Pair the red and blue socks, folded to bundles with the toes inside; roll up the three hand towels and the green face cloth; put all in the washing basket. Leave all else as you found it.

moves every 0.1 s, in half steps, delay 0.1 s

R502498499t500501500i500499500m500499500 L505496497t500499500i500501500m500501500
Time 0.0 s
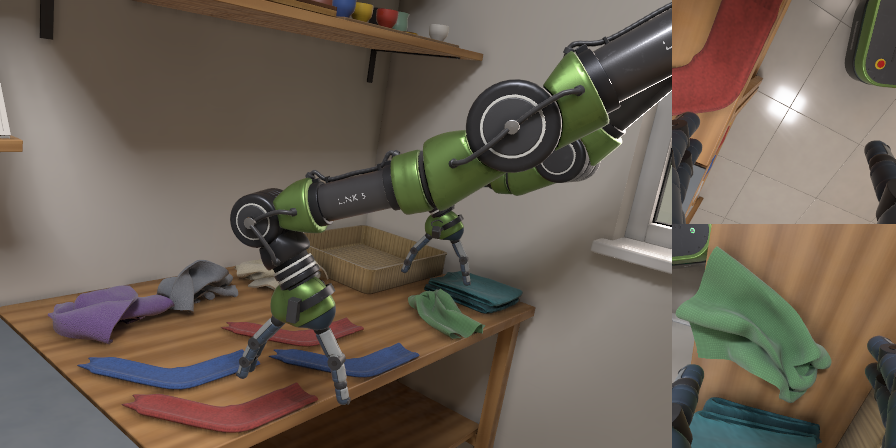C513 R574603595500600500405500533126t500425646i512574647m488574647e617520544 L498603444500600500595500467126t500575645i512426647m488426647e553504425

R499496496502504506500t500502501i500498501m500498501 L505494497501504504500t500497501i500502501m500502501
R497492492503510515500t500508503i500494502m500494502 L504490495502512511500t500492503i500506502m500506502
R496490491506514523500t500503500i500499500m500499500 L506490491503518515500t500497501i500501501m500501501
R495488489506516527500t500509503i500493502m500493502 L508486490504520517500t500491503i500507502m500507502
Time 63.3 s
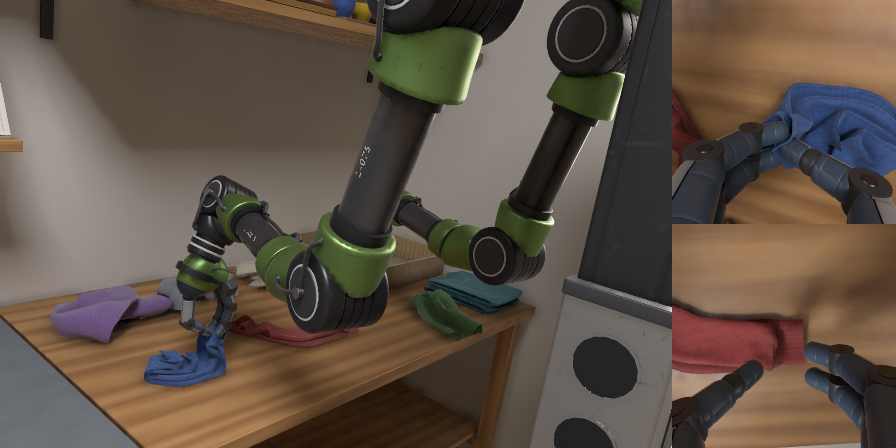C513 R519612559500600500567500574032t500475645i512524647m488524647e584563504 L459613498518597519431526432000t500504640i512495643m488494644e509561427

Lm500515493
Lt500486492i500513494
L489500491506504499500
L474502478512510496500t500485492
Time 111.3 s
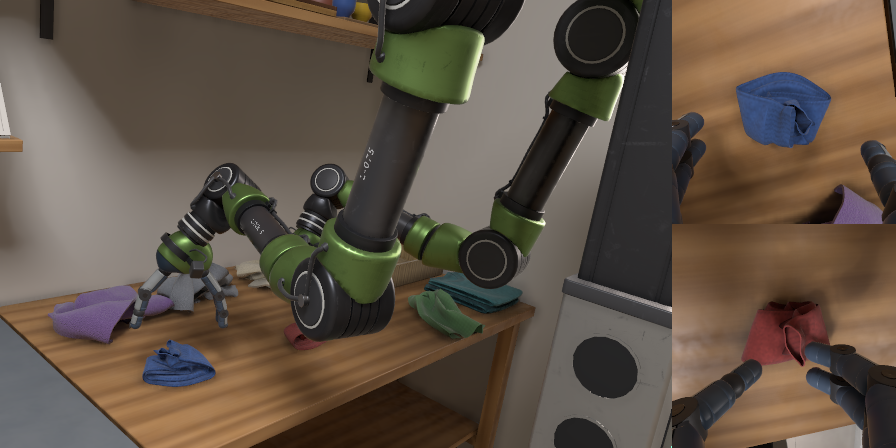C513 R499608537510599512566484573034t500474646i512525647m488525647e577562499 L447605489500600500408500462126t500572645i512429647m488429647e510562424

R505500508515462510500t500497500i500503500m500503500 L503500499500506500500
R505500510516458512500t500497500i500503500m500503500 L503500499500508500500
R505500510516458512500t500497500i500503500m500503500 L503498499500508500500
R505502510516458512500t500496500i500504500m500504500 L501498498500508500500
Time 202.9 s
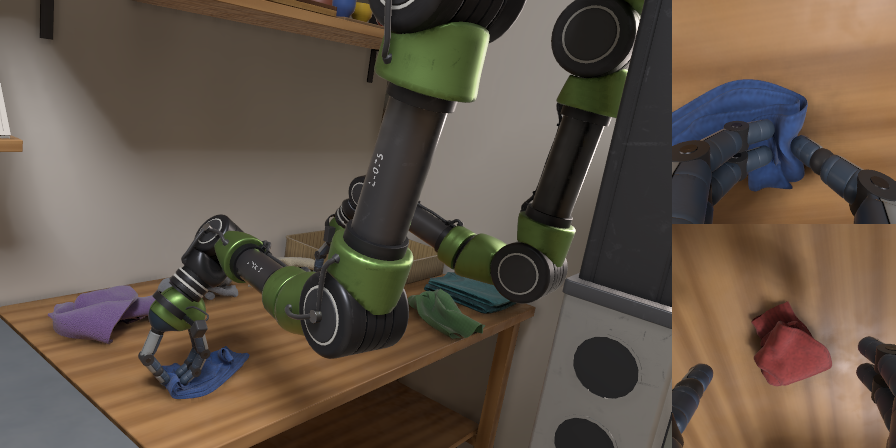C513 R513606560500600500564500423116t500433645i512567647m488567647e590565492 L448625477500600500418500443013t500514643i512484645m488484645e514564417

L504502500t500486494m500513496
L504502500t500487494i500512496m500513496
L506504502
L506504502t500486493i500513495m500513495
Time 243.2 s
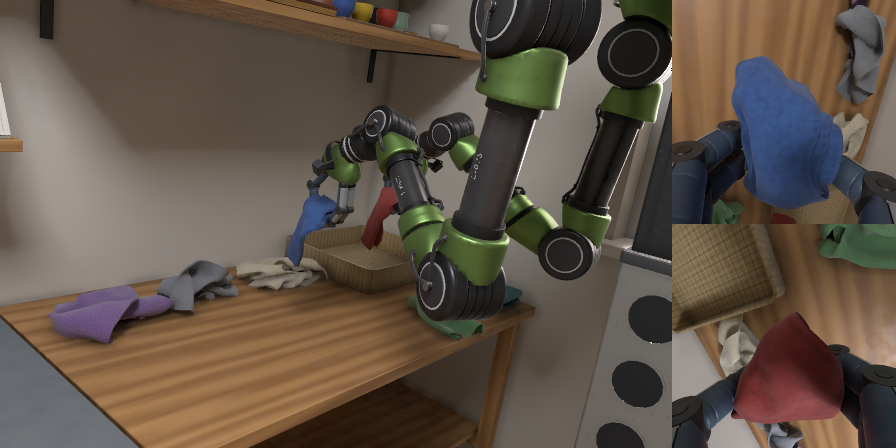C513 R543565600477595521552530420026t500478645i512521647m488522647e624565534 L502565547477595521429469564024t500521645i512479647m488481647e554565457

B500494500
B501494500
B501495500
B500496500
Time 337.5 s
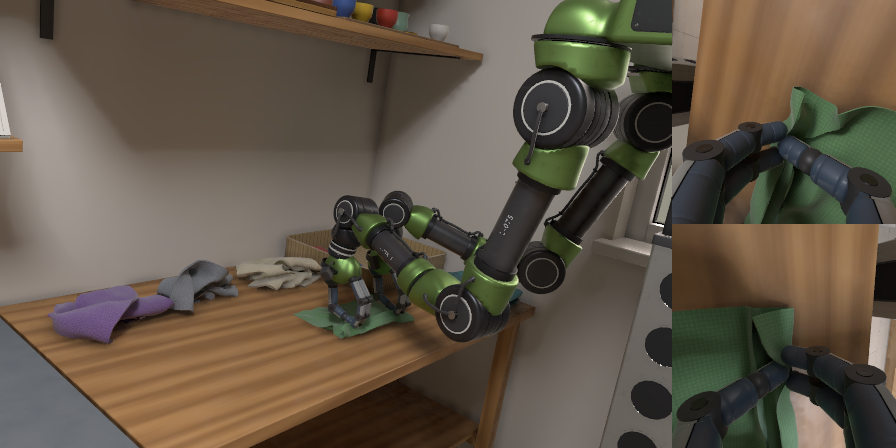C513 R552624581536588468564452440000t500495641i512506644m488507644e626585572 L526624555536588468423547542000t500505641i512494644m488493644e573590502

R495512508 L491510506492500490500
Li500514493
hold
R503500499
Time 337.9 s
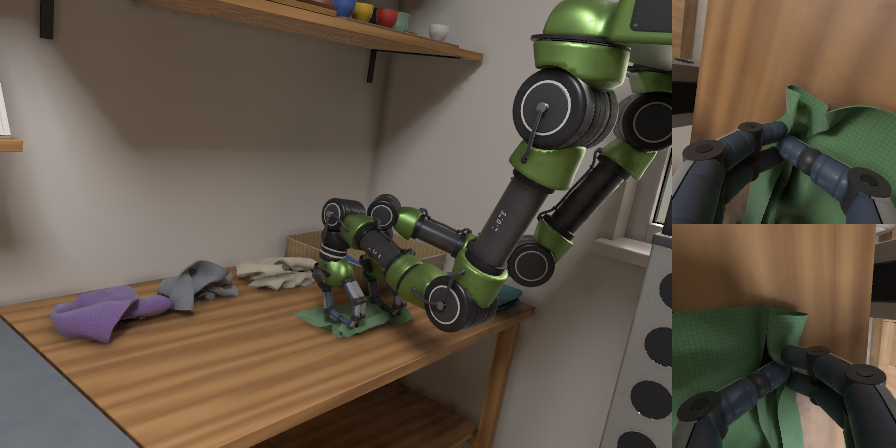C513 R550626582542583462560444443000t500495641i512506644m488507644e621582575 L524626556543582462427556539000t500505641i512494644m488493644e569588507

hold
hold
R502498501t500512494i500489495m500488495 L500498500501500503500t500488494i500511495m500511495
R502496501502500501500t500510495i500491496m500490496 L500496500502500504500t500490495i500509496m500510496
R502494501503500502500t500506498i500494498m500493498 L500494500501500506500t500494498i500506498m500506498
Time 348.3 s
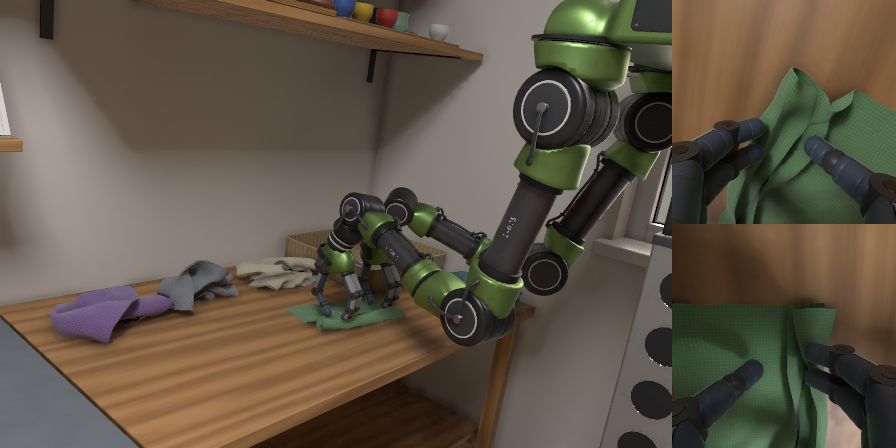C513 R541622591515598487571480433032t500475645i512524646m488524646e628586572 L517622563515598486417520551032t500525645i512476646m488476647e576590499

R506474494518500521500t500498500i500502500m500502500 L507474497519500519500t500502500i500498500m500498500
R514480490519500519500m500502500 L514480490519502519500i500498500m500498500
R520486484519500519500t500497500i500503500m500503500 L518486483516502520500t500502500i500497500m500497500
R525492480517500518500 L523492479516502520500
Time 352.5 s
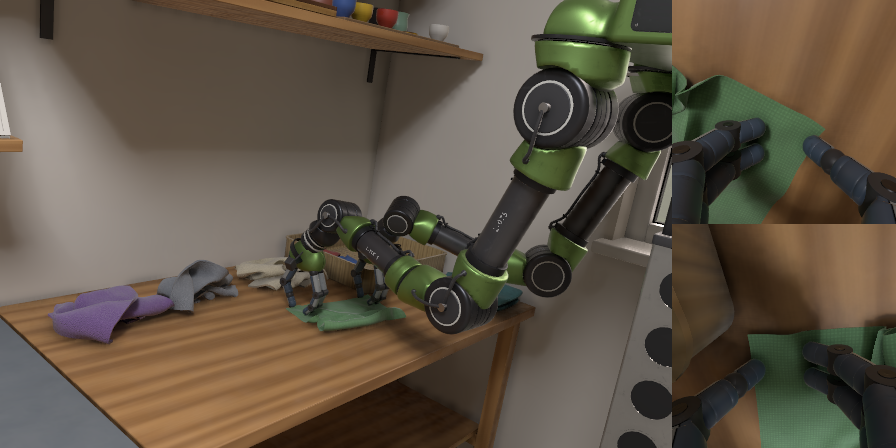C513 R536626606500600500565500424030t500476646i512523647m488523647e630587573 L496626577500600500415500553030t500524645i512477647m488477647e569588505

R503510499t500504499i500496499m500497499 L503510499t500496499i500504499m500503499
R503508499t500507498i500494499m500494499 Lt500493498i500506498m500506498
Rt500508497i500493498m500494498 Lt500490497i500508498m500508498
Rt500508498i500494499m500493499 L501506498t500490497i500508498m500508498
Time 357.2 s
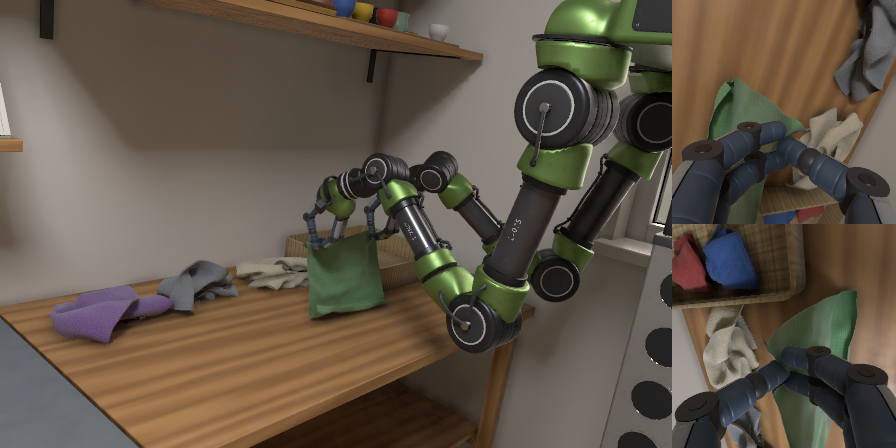C513 R533584605471592526566539436000t500494641i512506643m488507644e632588570 L500584569471592526420462546000t500503641i512493645m488499642e577591496

R478418517515500517500 L480418513515498517500
R478418517517500518500 L480416513517498518500
R479422515516500515500 L481422511515500517500
R485446512512500510500 L487444509511500512500
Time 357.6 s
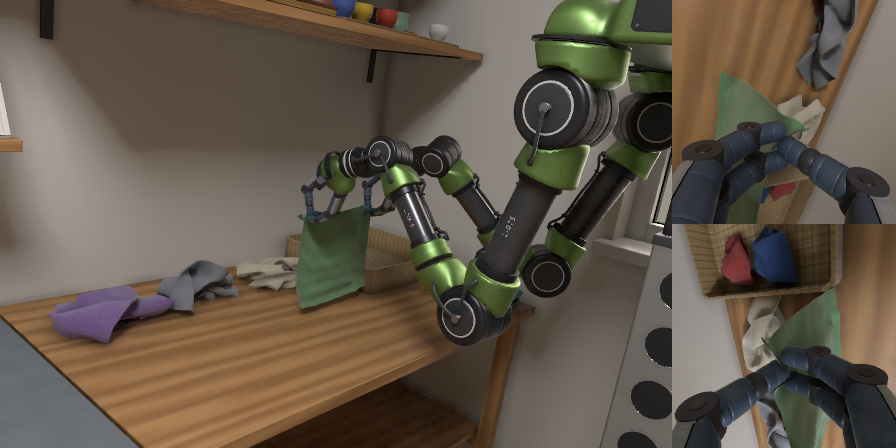C513 R529570608462586534562551441000t500495641i512506643m488507644e627586570 L495570572462586534424450541000t500503641i512493645m488499642e573590500

R494470506
hold
Rm500486494
L503498499
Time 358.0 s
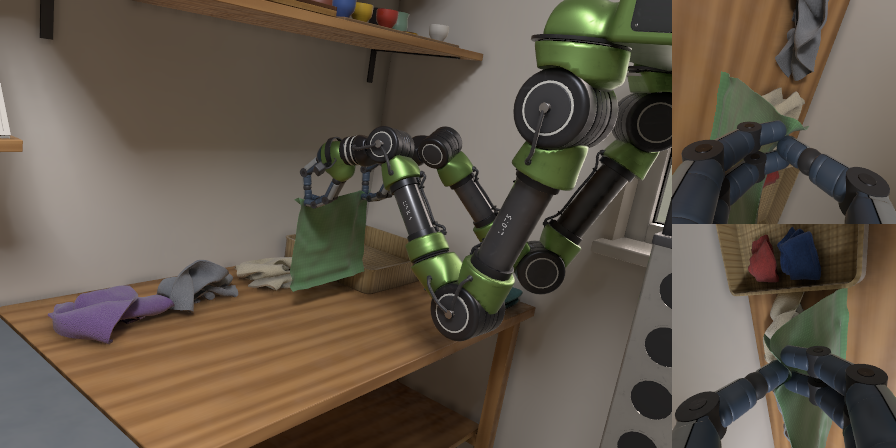C513 R527563610458582539560557444000t500495641i512506643m488506644e624584570 L493563573458582538427444539000t500503641i512493645m488499642e571589502

hold
hold
hold
hold
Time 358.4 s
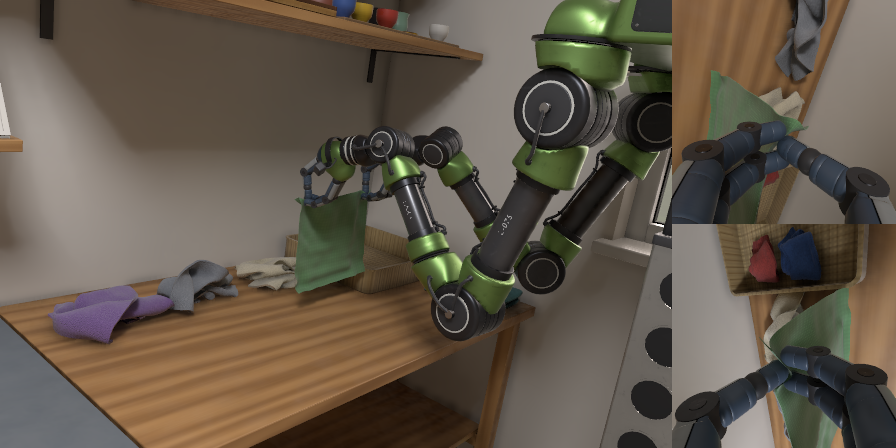C513 R527563610458582539560557444000t500495641i512506643m488506644e624584570 L493563573457582538427444538000t500503641i512493645m488499642e571589502

hold
hold
hold
hold
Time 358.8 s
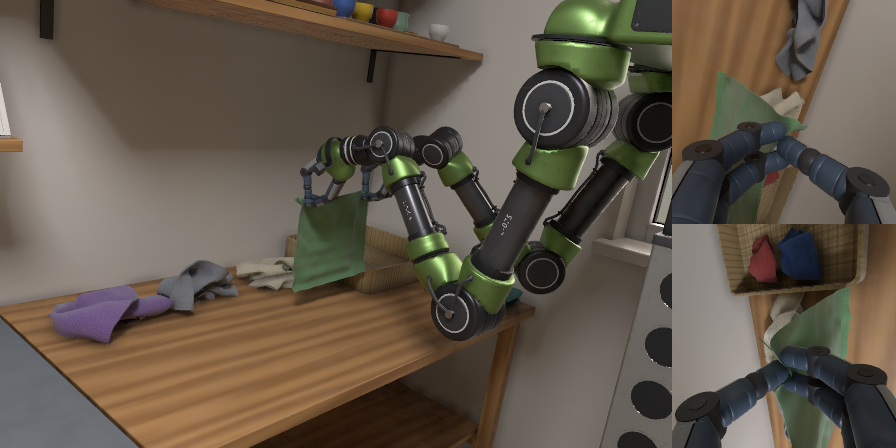C513 R527563610458582539560557444000t500495641i512506643m488506644e624584570 L493563573457582538427444538000t500503641i512493645m488499642e571589502

hold
hold
hold
hold
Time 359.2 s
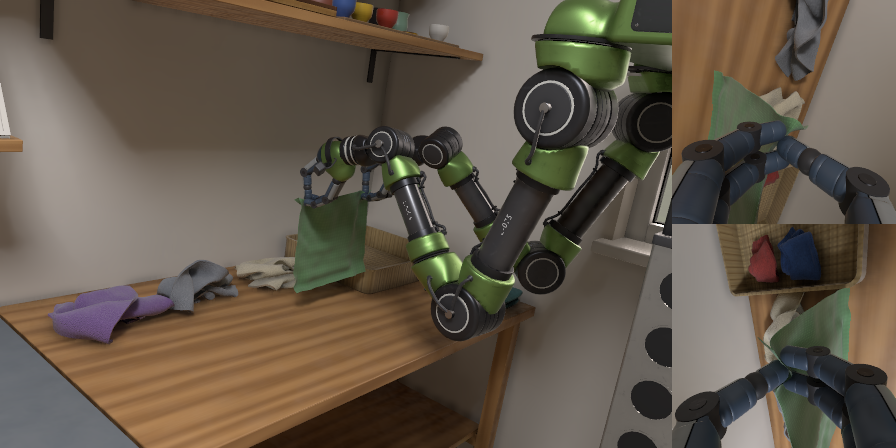C513 R527563610458582539560557444000t500495641i512506643m488506644e625584570 L493563573457582538427444538000t500503641i512493645m488499642e571589502

hold
hold
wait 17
R497516505 L497514505
R491532511497498501500 L492532509498500499500
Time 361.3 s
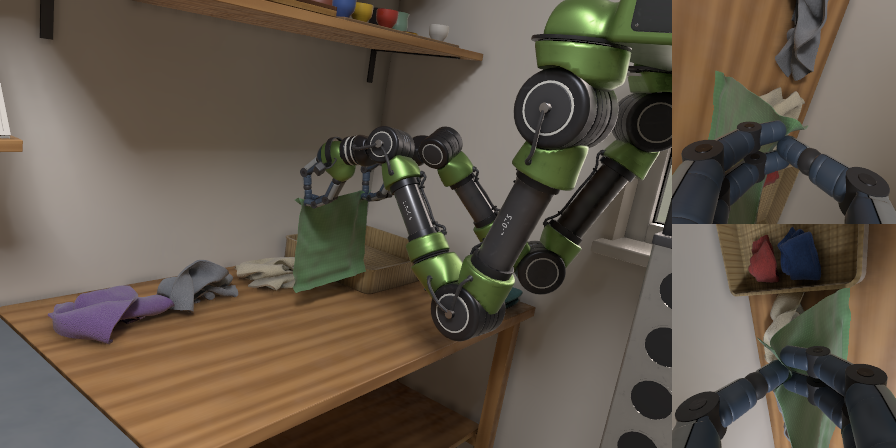C513 R527563610458582539560557444000t500495641i512506643m488506644e624584570 L493563573457582538427444538000t500503641i512493645m488499642e571589502

R490546512 L490544512
R494546510 L493546507499500497500
R509540494497500498500 L509540494498500496500
R527532477496500495500 L527532477496500495500
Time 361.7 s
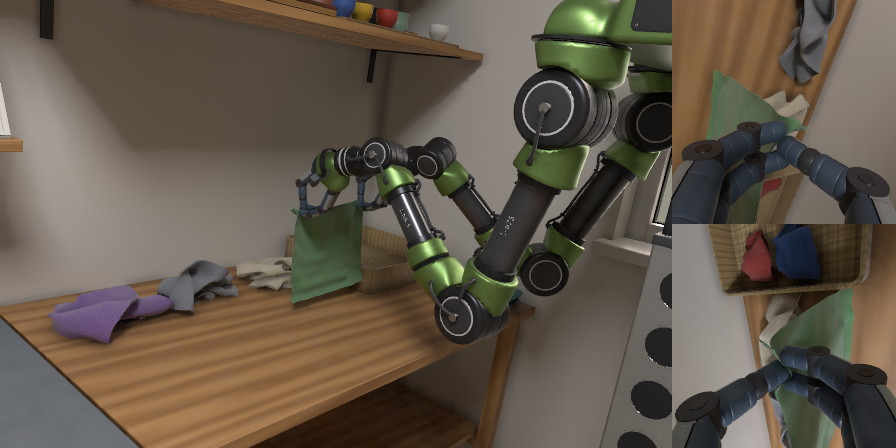C513 R525571612458583537560556443000t500495641i512506643m488506644e627585571 L492570575459583538426445539000t500503641i512493645m488499642e573590500

R540526464494500494500 L541526465494500494500
R547524459494500494500 L547524459494500494500
R550526459493500493500 L549526457493500493500
R549528457493500493500 L549528457493500493500
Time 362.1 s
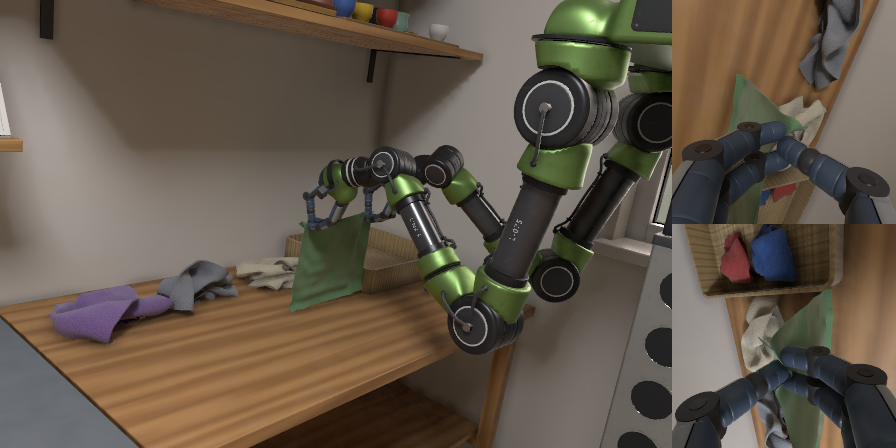C513 R530575607461585535562553442000t500495641i512506643m488506644e633588569 L497575570461585535424449540000t500503641i512493645m488499642e578591495

R549530457492500490500 L549532457492500490500
R549536457492500490500 L549536457492500490500
R549546457492500490500t500516492i500487495 L549546457492500490500
R549560457490500489500 L549558457491500492500
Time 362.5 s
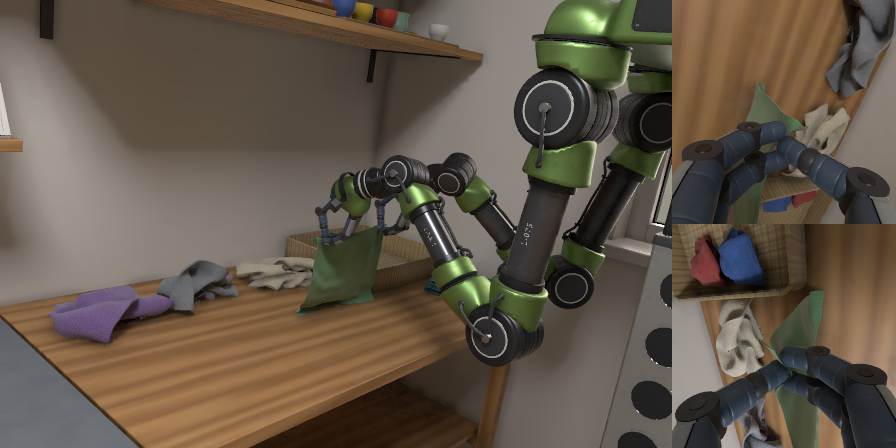C513 R539581599465589531565546439000t500495641i512506643m488506644e640590567 L506581562466589531422455543000t500503641i512493645m488499642e585592488

R549568457490500489500 L547568459491500492500
R547572459489500491500t500517491i500486494m500486493 L547574459490500489500
R547576459492500490500m500485493 L547576459490500489500
R549578457490500489500 L550578456490500489500
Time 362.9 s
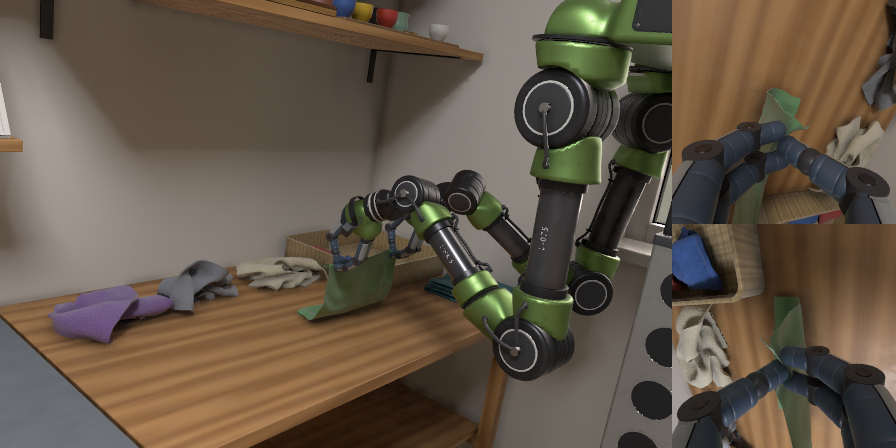C513 R548593591471592526567539437000t500495642i512506644m488506644e649592566 L514593555471592526419462545000t500503641i512493645m488499642e594592478

R555584452489500488500 L556584450489500488500
R562590444487500487500 L562590444487500487500
R568594442485500486500 L567594440488500485500
R570592438486500484500 L569592440486500484500
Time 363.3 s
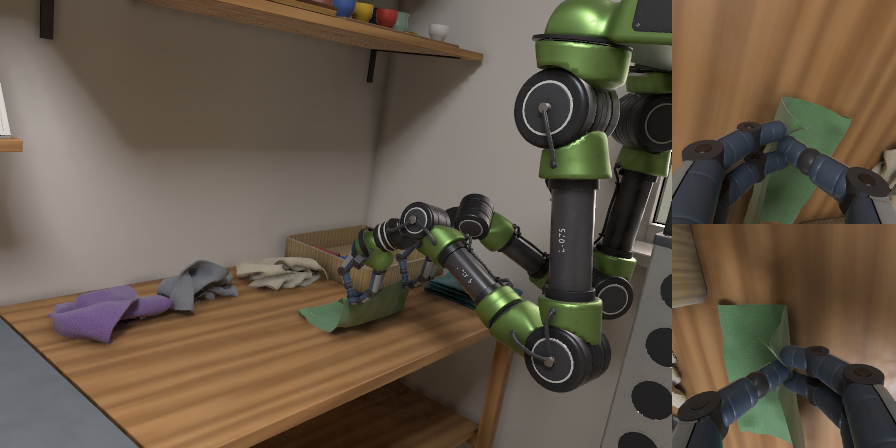C513 R557609582477595520570530435000t500495642i512506644m488506645e660593566 L524608546478596520417471547000t500503641i512493645m488499642e603590467

R573580438486500484500 L571580436488500485500
R569564440489500488500 L568564439487500487500
R550540459491500492500 L550538456
hold
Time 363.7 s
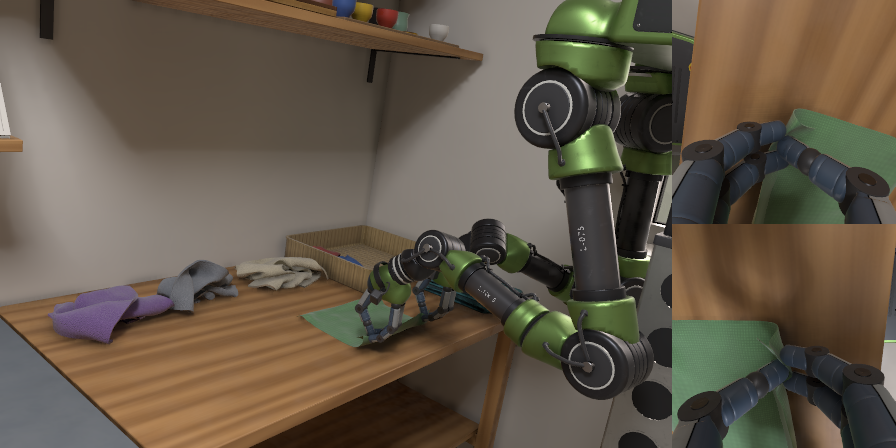C513 R569622572485598513572520433000t500495642i512506644m488506645e671592567 L536622535486598513415482549000t500503641i512493645m488499642e612585455

L509504494
R501500498
hold
hold
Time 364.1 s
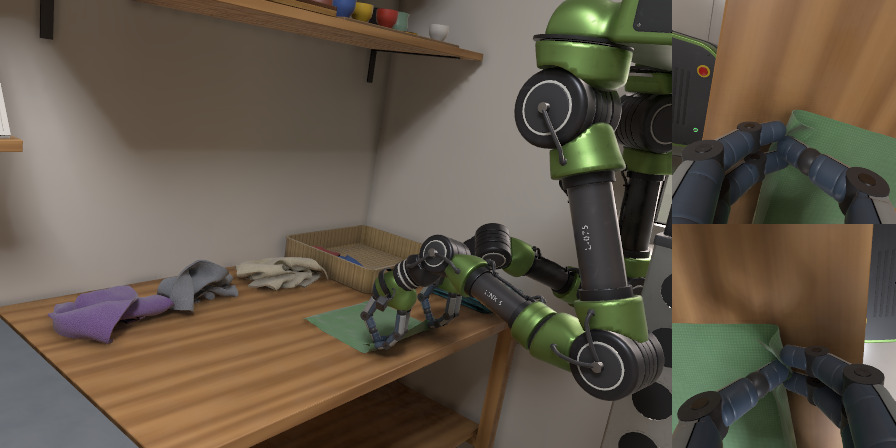C513 R571623570486598511572518433000t500495642i512506644m488506645e674592568 L538623534487598512415483549000t500503641i512493645m488499642e614583452

L501498498
hold
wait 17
R497496505494500491500 L495498504493500493500
R489494510486500484500 L490496508486500484500
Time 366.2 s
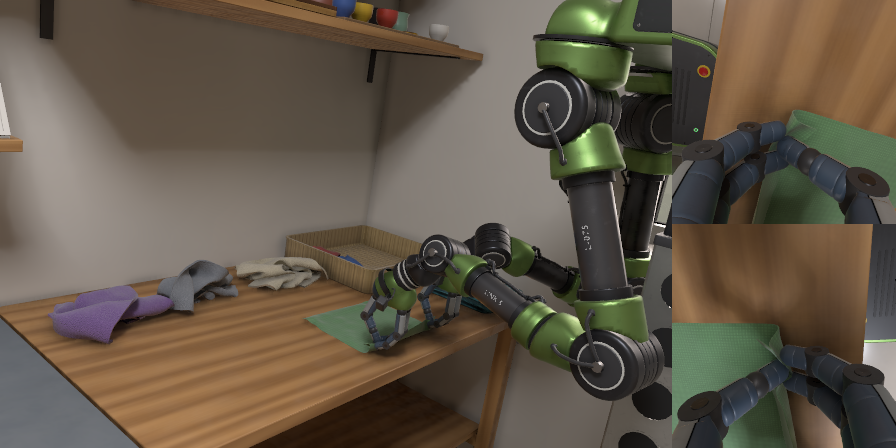C513 R571623570487599511572517433000t500495642i512506644m488506645e673592568 L538623533487599511415483549000t500503641i512493645m488499642e614583452

R484492514481500478500 L485494512481500478500
R484492514480500475500 L484492514479500477500
R486492515480500475500i500486493 L484492514479500477500
R486494515480500475500t500518490 L484494514479500477500
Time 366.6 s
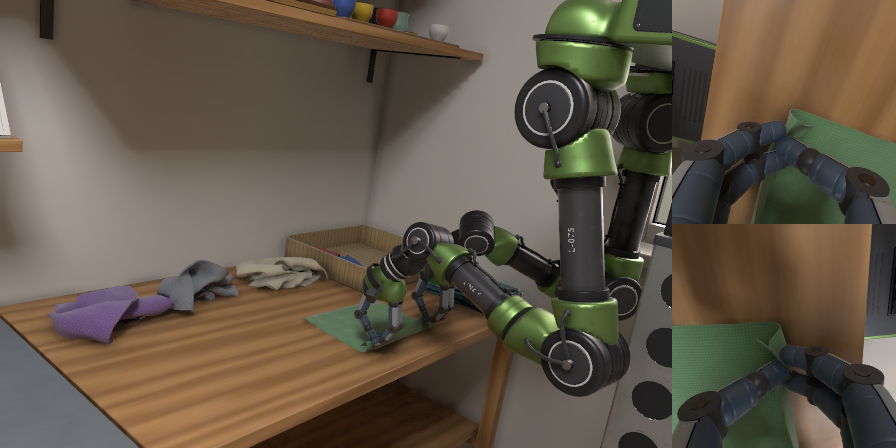C513 R569623572498600502573503432000t500495642i512505644m488506645e665593566 L536623535497600502413497550000t500503641i512493645m488499642e608588462

R486496515481500478500 L486496515479500477500
R487500513481500478500 L487500513479500477500
R487502513479500477500 L486502515479500477500
R487504513479500477500 L485504512479500477500
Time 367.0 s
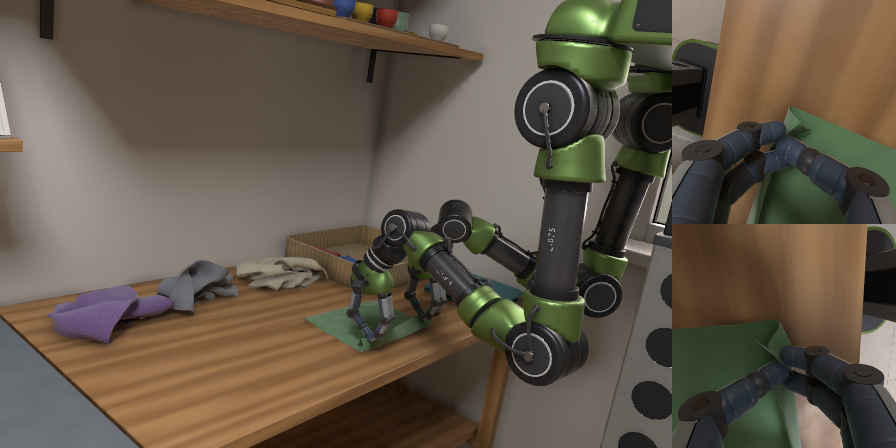C513 R566622574513598488572482433000t500495642i512505644m488506645e655592566 L533622537513598488414517549000t500503641i512493645m488499642e598592474

R486504515479500477500 L485504512479500477500
R487506513481500478500 L487504513479500477500
R488508511482500479500 L488506511482500479500
R489508510483500482500 L489508510484500480500
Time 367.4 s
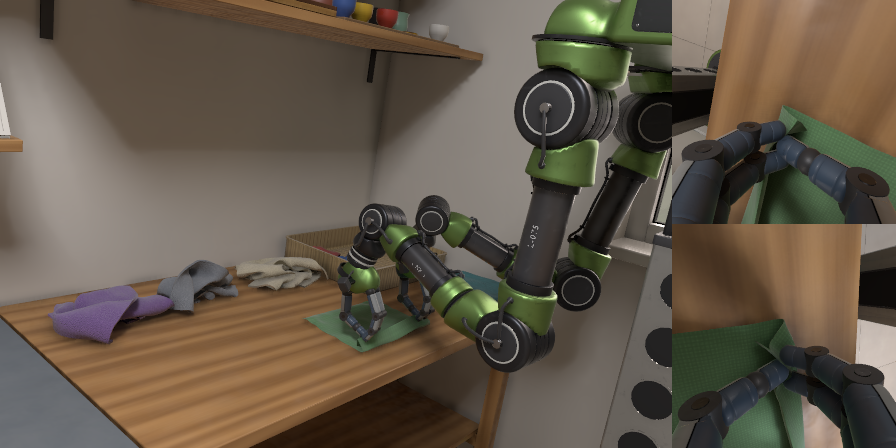C513 R564623576525594478569466436000t500495642i512505644m488506645e644591568 L531623539525594477418533546000t500503641i512493645m488499642e588593484

R492510509485500483500 L492510509485500483500
R493510507486500484500 L493510507486500484500
R497506505490500489500 L497506505490500489500
R499502502494500494500i500485493 L499502502
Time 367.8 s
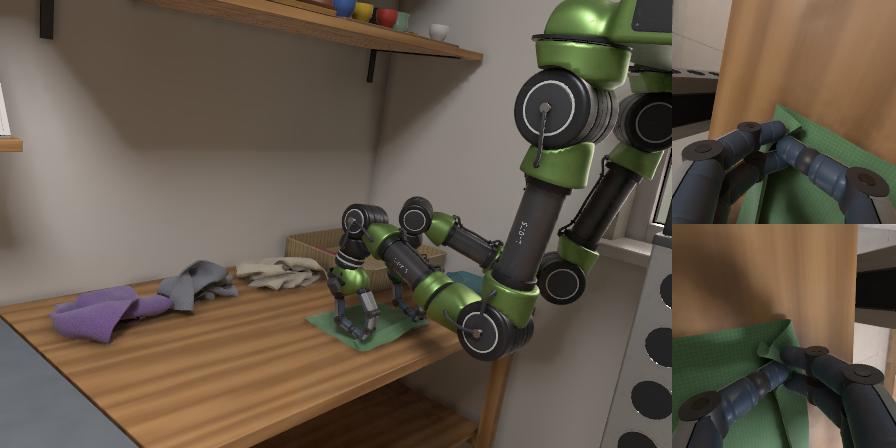C513 R563625578536588468564452440000t500495642i512505644m488506645e637589570 L529625541536588468422547542000t500503641i512493645m488499642e581592491

hold
hold
hold
hold
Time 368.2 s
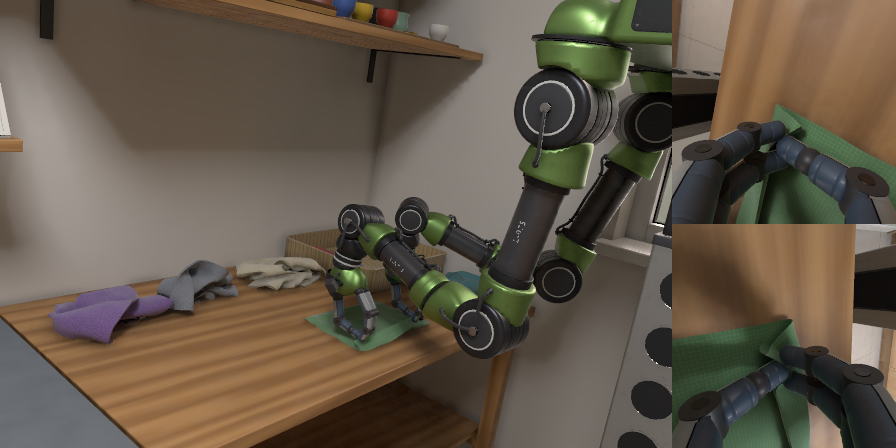C513 R562625578538586467563450441000t500495642i512505644m488506645e635588571 L529625541537587467423549541000t500503641i512493645m488499642e580592493

hold
hold
R499498502 L500500500
hold
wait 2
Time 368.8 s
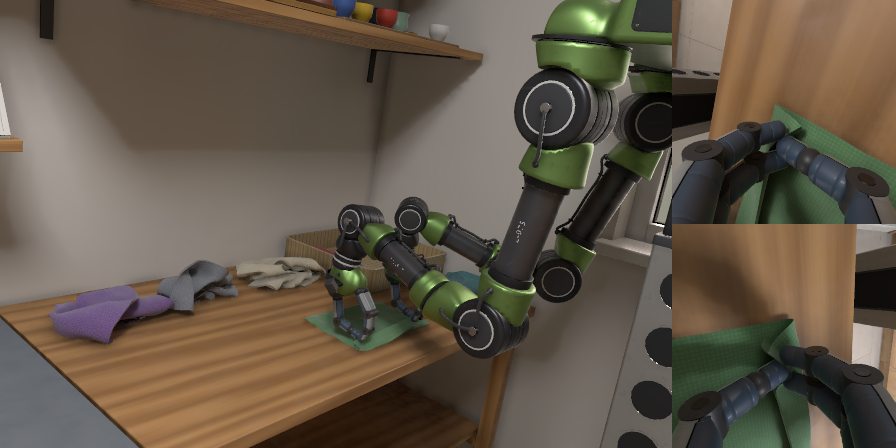C513 R562625578538586467563450441000t500495642i512505644m488506645e635588571 L529625541537587467423549541000t500503641i512493645m488499642e580592493

R503500499
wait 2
R503498499501500503500t500516491i500487494m500486493 Lt500490495i500512494m500506497
R502496501502500504500t500507497i500495498m500494498 L502496501501500503500t500493497i500510496m500504499
Rt500496502i500504501m500504501 L502496501502500504500t500497499i500506497m500501500
R502496501502500504500t500490503i500509502m500509502 L502494501t500506503i500498500m500493502
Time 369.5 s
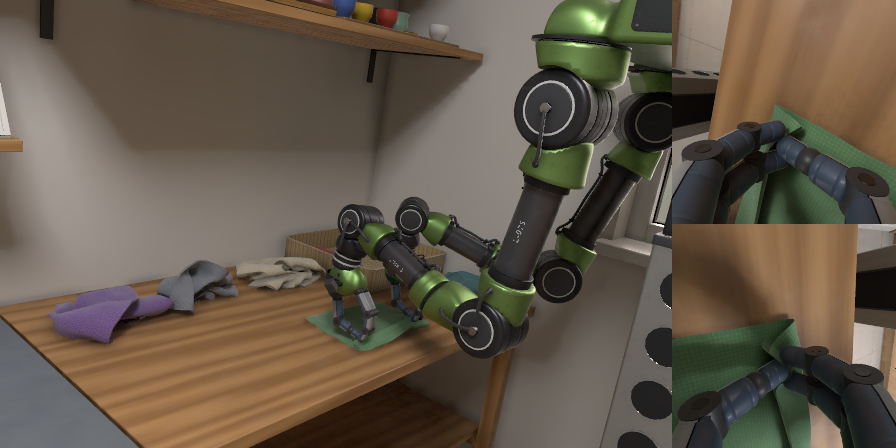C513 R562625578537587467563450441000t500495642i512505644m488506645e635588571 L529625541537587467423549541000t500503641i512493645m488498643e580592493

R503496499502500504500t500488503i500510502m500510501 L503496499502502504500t500512504i500493501m500488503
R503496499504500505500t500491502m500507501 L502496501502502504500t500512504i500492502
R501496498t500495501i500505501m500505501 L502494501502500504500t500511503i500491502m500490502
R501494498504500505500t500496500i500504500m500504500 L502492501504500505500t500506501
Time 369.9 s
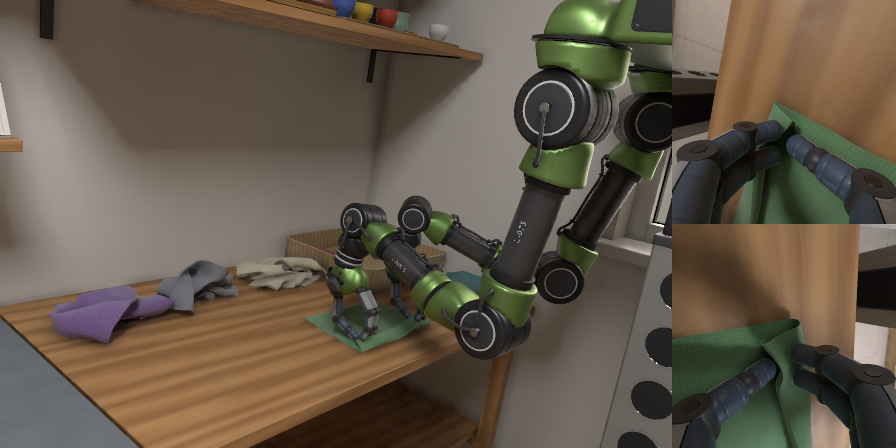C513 R562625578535588468564453440014t500484646i512515646m488515646e636589570 L529625541535588468422546542007t500513645i512488646m488489646e581592492

R501488498508500510500 L504488500508500510500t500504500i500495500m500495500
R502484497514500516500t500497500i500503500m500503500 L507484500514500516500t500503500i500496500m500496500
R505482496519500519500t500498500i500503500m500503500 L507482500519500519500t500503500i500496500m500496500
R505480496519500522500t500496500i500504500m500504500 L509480501519500522500t500504500i500496500m500496500
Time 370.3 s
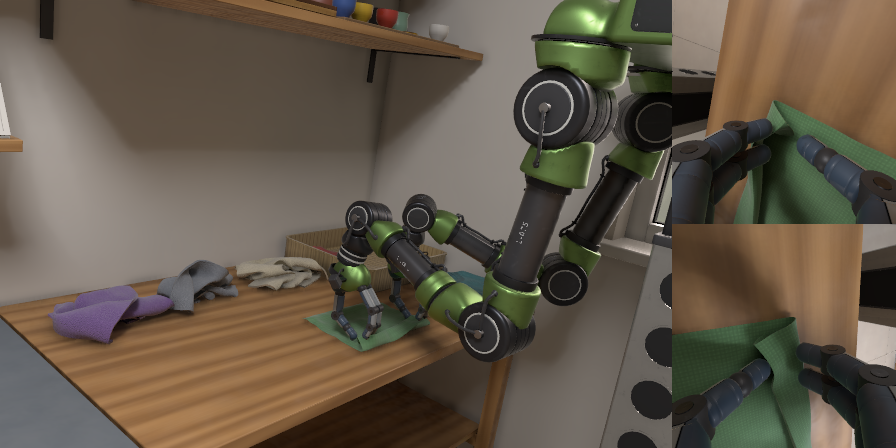C513 R562624578531590471566457438021t500480646i512518647m488518646e639589569 L529623542531590471420542544019t500519646i512482647m488483646e583592490

R503480495519500522500t500497500 L511480502519500522500i500497500m500497500
R504482493519500522500 L512482503519500522500
R504486490519500519500 L517486504520502520500
R506492487519500519500 L523490505519504519500m500499500
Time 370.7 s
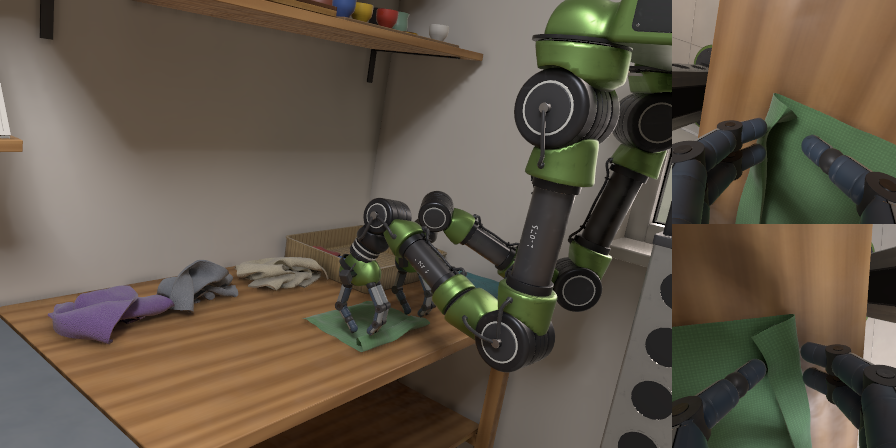C513 R562620578519596482570474434028t500477646i512522647m488522647e645591567 L530620542519596481416526548027t500523646i512478647m488479646e589593484

R505494484518500521500 L528494508519506519500
R508496484518500521500 L532496509519506519500
R509498482518500521500 L534498510519506519500
R507498481517500518500 L532498509519506519500
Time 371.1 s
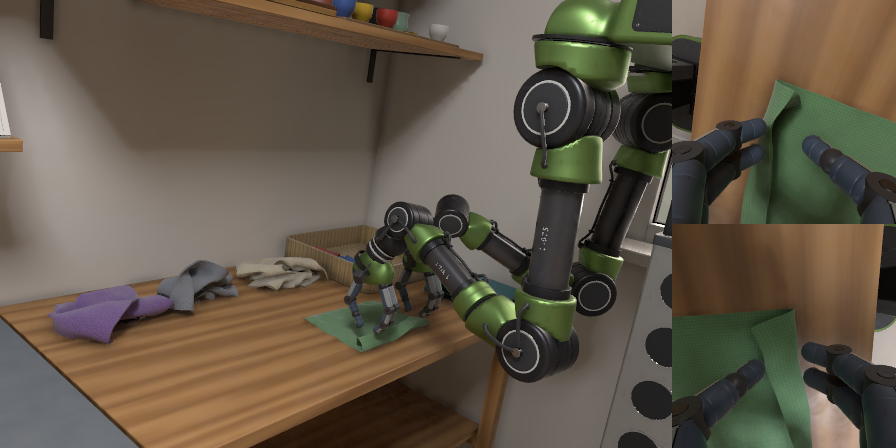C513 R562619576508599493573490432029t500476646i512522647m488523647e653592566 L533619544508599492415511552029t500523646i512478647m488478647e596592475

R506498487513500513500 L522498507513504513500
L512498503507502507500
R501500498
hold
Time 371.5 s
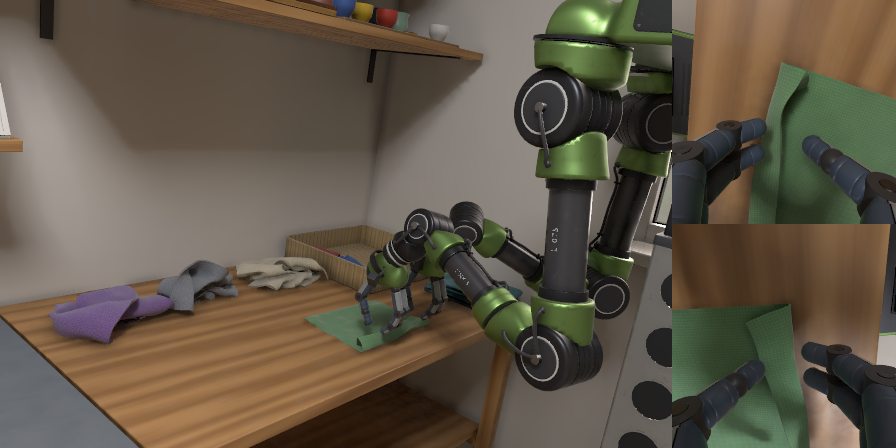C513 R563619573498600503573503432029t500476646i512522647m488523647e658592565 L538619545498600502416497555029t500523646i512478647m488477647e600590467

hold
hold
R499504497 L502506497
R496510495498500499500 L503512492498498499500
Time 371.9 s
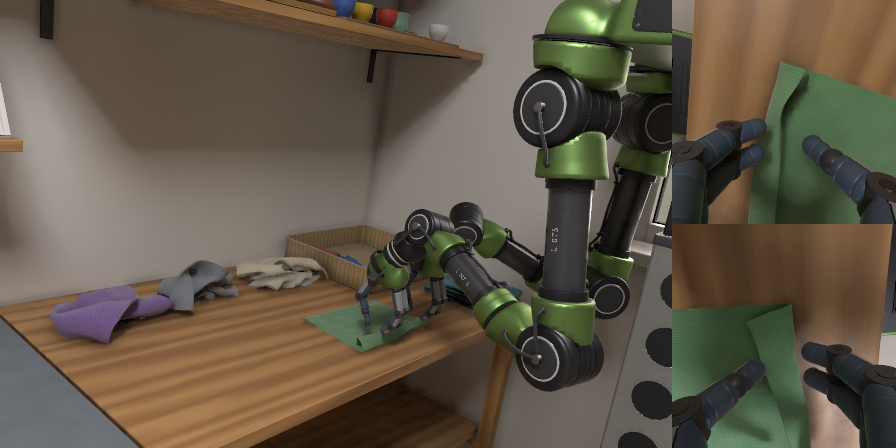C513 R563619573498600503573504432029t500476646i512522647m488523647e658592565 L538619546497600502416497555029t500523646i512478647m488477647e600590467

R494514494 L503518492
R493516496497500498500 L503518492499498497500
R497516498 L503516492499500497500
R499516497m500499500 L503516495m500501500
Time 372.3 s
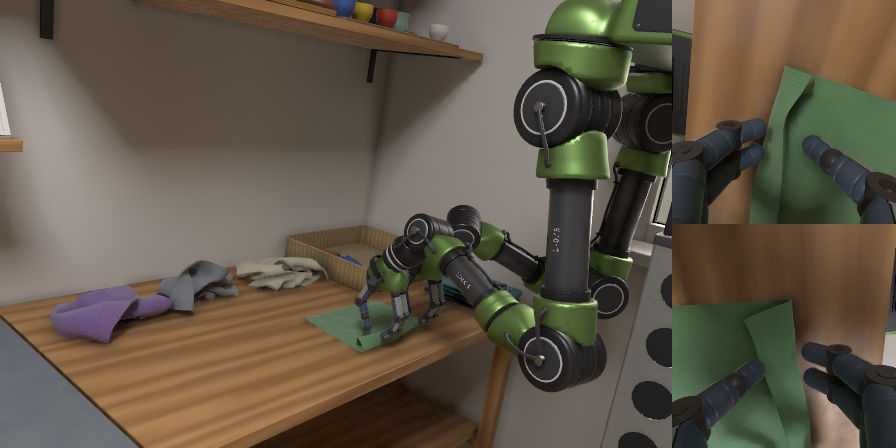C513 R562621573498600502573502432029t500476646i512522647m488523647e658592565 L538621544498600501416498554029t500523646i512478647m488477647e601590466

R501516498498500499500 L502514497498500499500
R502516497 L504516498
R503514499498500499500 L504514498498500499500
R503514499 L504514498
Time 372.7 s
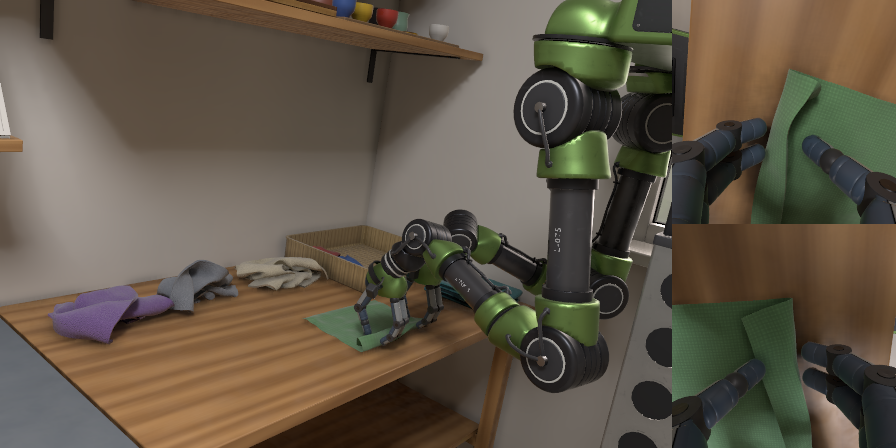C513 R562624572499600501573501432029t500476646i512522647m488522647e658592565 L538624544499600501416499554028t500523646i512478647m488478646e601590466

hold
hold
L501502498
hold
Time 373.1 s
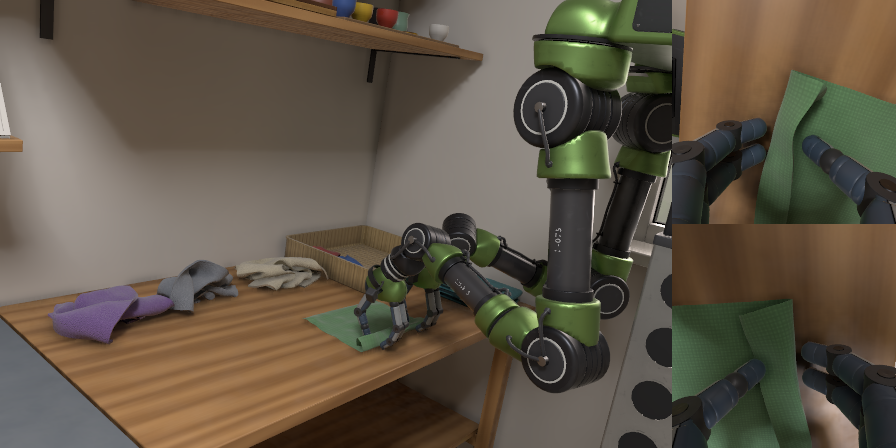C513 R562626572500600500573500432029t500476646i512522647m488522647e658592565 L538626544500600500416500554028t500523646i512478647m488478646e602590465

hold
L503498499
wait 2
R501502498 L501502498
R501504498t500501500 L501504498t500499500i500501500
R500506500t500505498i500497499m500497499 L500506500t500496499i500503499m500503499
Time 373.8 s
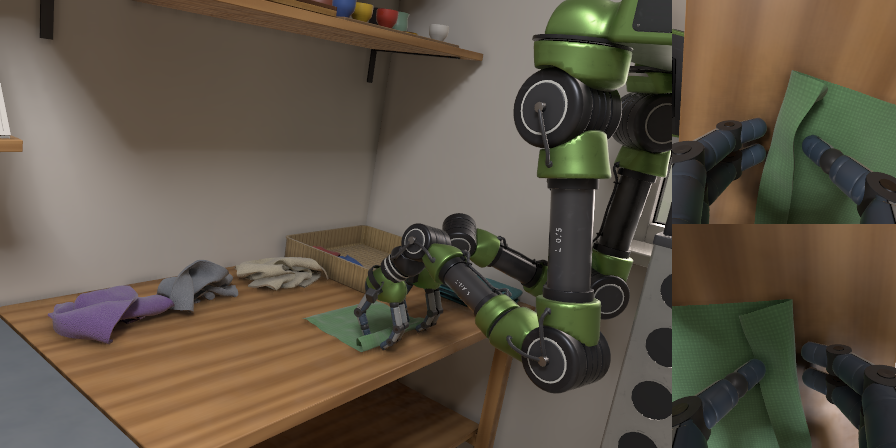C513 R562626572500600500573500432029t500476646i512522647m488522647e658592565 L538626544500600500416500554028t500523646i512478647m488478646e602590465

R500506500t500504500i500497500m500497500 L500506500t500496500i500504500m500503500
R499506502t500505499i500496499m500497499 L500506500t500495499i500504499m500503499
Rt500510497i500492498m500492498 L500506500t500490497i500508498m500508498
R499504502t500518492i500485495m500486495 L500504500t500482492i500514495m500514495
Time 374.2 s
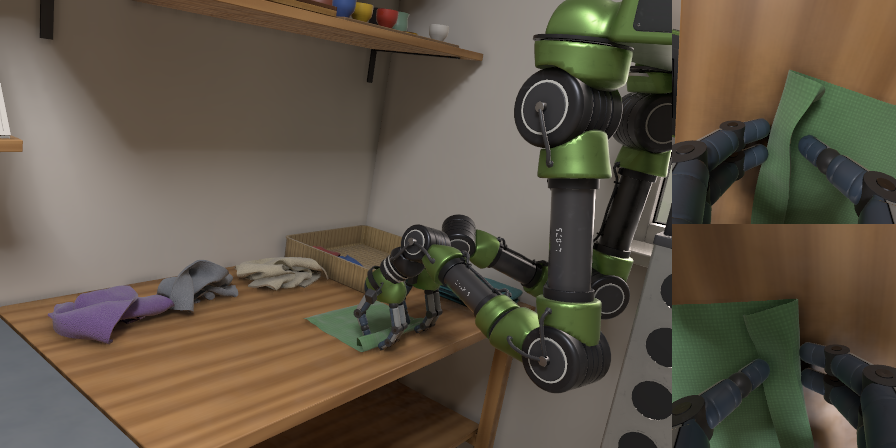C513 R561627572500600500573500432023t500480645i512521646m488520646e658592565 L538627544499600501416499554023t500520645i512480646m488480646e602590465

Rt500522489i500481493m500482493 L499504502t500478489i500518493m500518493
R498502503t500518491i500484494m500485494 Lt500482491i500515494m500515494
Rt500512495m500488496 L499502502t500488495i500512496m500512496
R499504502i500489496 L499502502t500488495
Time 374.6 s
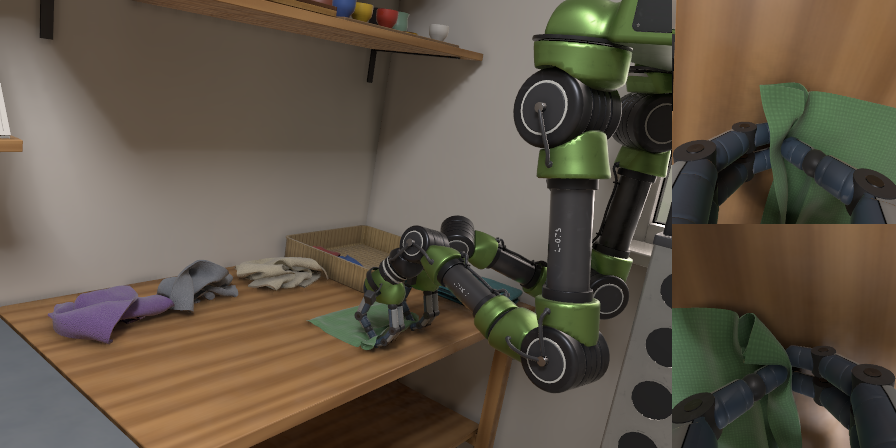C513 R561628573500600500573500432000t500494639i512509643m488509643e658592565 L538627544500600500416500554000t500506639i512491643m488490643e601590465

R499506502t500513494m500487495 L497504501t500487494i500512495m500513495
R499508502i500487495 L497504501i500513495
R498508503 Lm500514495
L496506502
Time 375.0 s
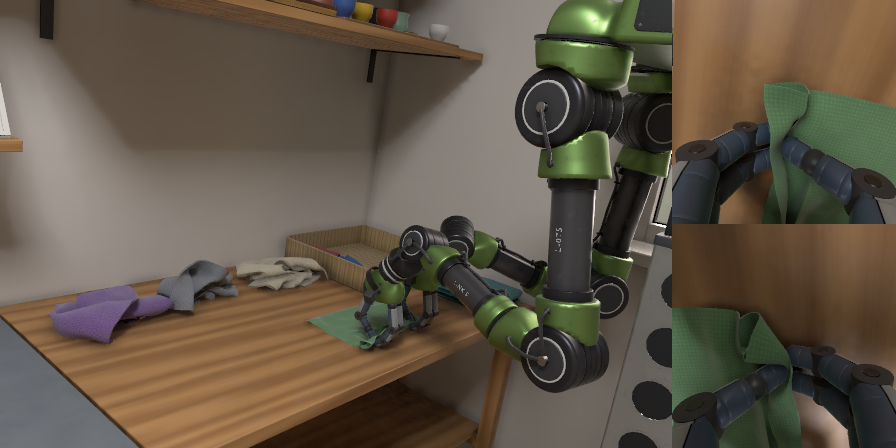C513 R561628573499600500573500432000t500494640i512509643m488510643e657592565 L538627544500600500416499554000t500506640i512491644m488490643e601590466

R497506505 Lt500486493
L496506502i500514494
hold
hold
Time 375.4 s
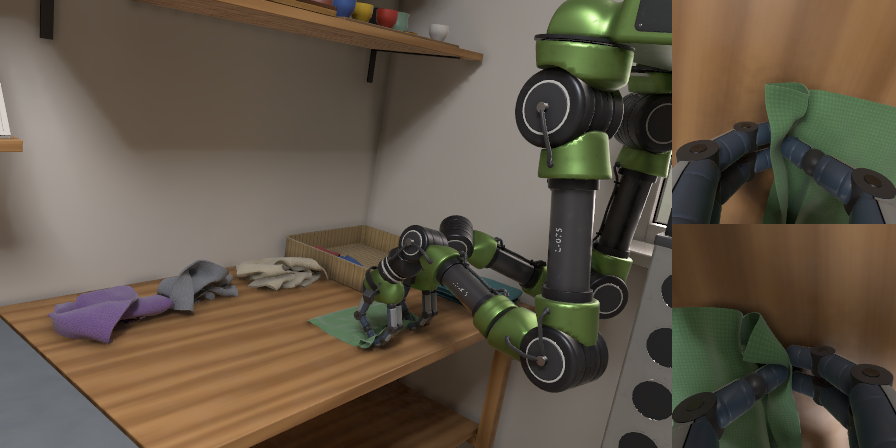C513 R560628573499600500573500432000t500494640i512509643m488510643e657592565 L537627545500600501416499554000t500506640i512491644m488491644e601590466

Lt500485493m500514494
hold
Rt500514493
L500506500
Rm500486495 Lt500485492m500515494
R501498503498500496500 L499498502496500495500
R497484505492500490500 L497484505490498489500
R495472508486500484500i500486494 L493474507485496486500
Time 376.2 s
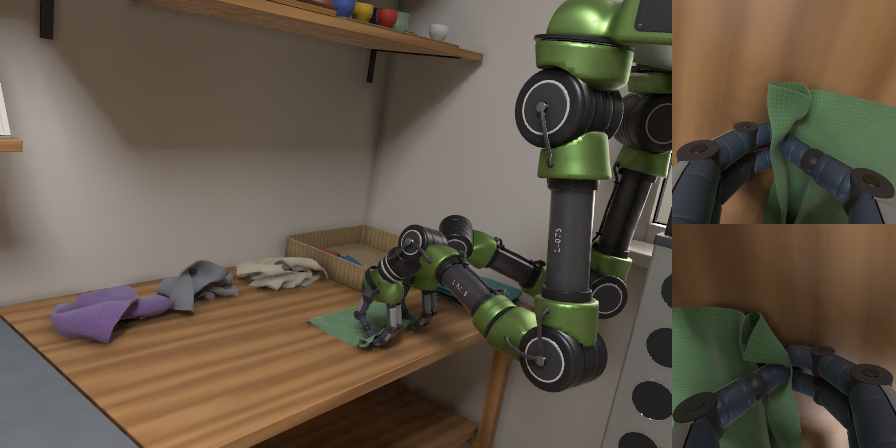C513 R560627574500600500573500432000t500494640i512509644m488509644e657592565 L537627545500600500416500554000t500506641i512491644m488491644e601590467

R492466509483500482500m500485494 L492470509483498482500i500515493
R492470509483500482500t500515492 L489472510481500481500
R491476511483500482500 L488478511481500481500
R487484513482500479500 L484482514481500481500
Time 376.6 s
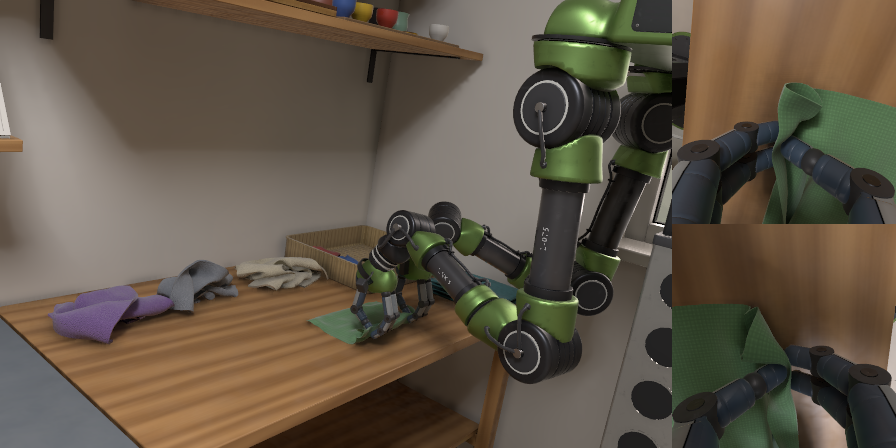C513 R559623575510599491572487432000t500494641i512509644m488509645e648592566 L536623546510599491416513553000t500506641i512491644m488491645e594592476

R482490517479500477500 L482490517479498477500
R478496519477500476500i500486494m500485493 L477494521477498476500
R476500523478500474500t500516492 L475500524476496475500
R478506524477500473500 L473506523476496475500
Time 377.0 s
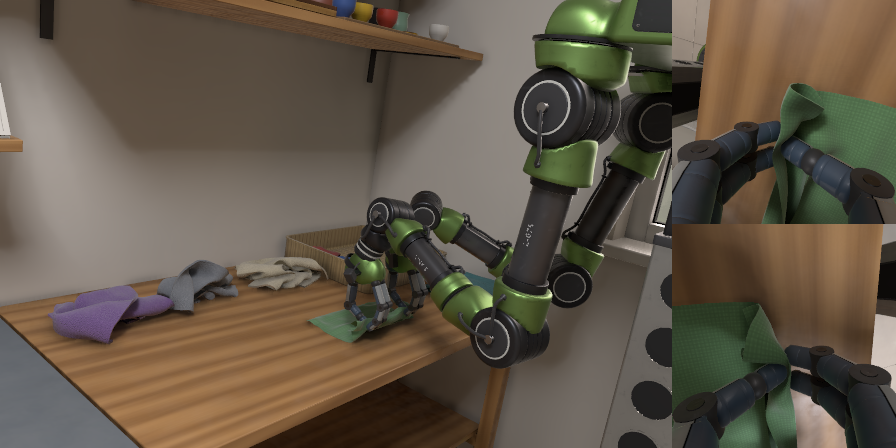C513 R556621577522595479570469435000t500494641i512509644m488509645e637589568 L533621549523595479419531549000t500506641i512491644m488491645e585592488

R479512522475500472500 L473514523474496474500
R485518516477500476500 L479518518476496478500
R492520509483500482500 L488518511482498484500
R503516499490500489500 L500516500490500489500
